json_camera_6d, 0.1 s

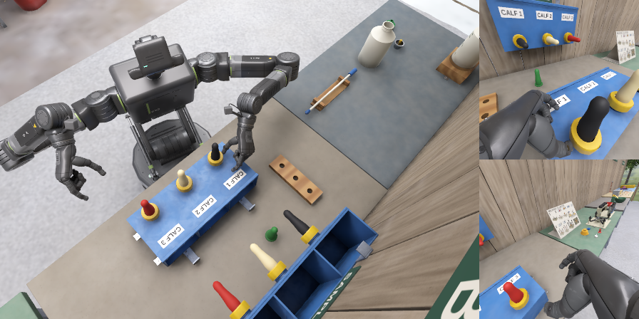R -440 76 923, 55 58 60, -39 82 -43, 49, tips 15 3 124, 15 90 125, 7 43 74, -10 41 66, -21 39 60. L -39 2 1142, -58 59 56, -46 -81 37, 44, tips 14 -6 124, 15 -88 125, 6 -43 74, -10 -40 66, -22 -39 59. Base. Camera 1150, 4 -45 -89
{"right": {"position": [-0.440, 0.076, 0.923], "rotation": [0.734, -0.001, -0.680, -0.393, 0.815, -0.426], "gripper": 0.049, "thumb": [0.015, 0.003, 0.124], "index": [0.015, 0.090, 0.125], "middle": [0.007, 0.043, 0.074], "ring": [-0.010, 0.041, 0.066], "little": [-0.021, 0.039, 0.060]}, "left": {"position": [-0.039, 0.002, 1.142], "rotation": [-0.672, 0.040, -0.740, -0.460, -0.805, 0.374], "gripper": 0.044, "thumb": [0.014, -0.006, 0.124], "index": [0.015, -0.088, 0.125], "middle": [0.006, -0.043, 0.074], "ring": [-0.010, -0.040, 0.066], "little": [-0.022, -0.039, 0.059]}, "base": [0.000, 0.000, 0.000]}

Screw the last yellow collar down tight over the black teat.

{"right": {"position": [-0.440, 0.074, 0.923], "rotation": [0.733, -0.003, -0.680, -0.393, 0.815, -0.427], "gripper": 0.048, "thumb": [0.015, 0.003, 0.124], "index": [0.015, 0.090, 0.125], "middle": [0.007, 0.043, 0.074], "ring": [-0.010, 0.041, 0.066], "little": [-0.021, 0.039, 0.060]}, "left": {"position": [-0.059, -0.042, 1.162], "rotation": [-0.672, 0.041, -0.740, -0.463, -0.803, 0.376], "gripper": 0.042, "thumb": [0.015, -0.008, 0.124], "index": [0.015, -0.088, 0.125], "middle": [0.006, -0.044, 0.074], "ring": [-0.010, -0.040, 0.066], "little": [-0.021, -0.039, 0.059]}, "base": [0.000, 0.000, 0.000]}
